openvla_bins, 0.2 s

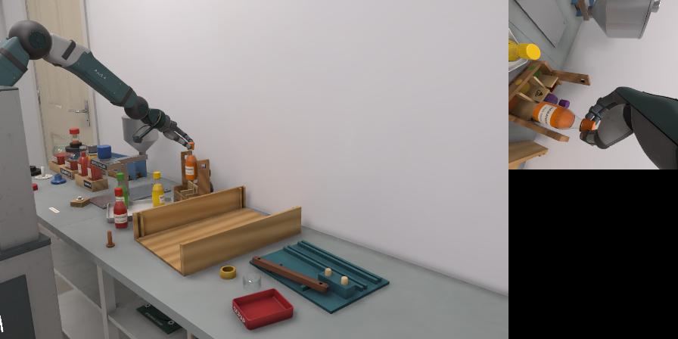R -231 -88 1519, 77 61 20, -5 -26 96, 19, tips 15 30 125, 24 63 125, 7 63 126. Base. Camera 555, 0 -97 -26

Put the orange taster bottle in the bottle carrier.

132 147 132 124 129 130 10 128 128 128 128 128 128 128 128 128 128 128 128
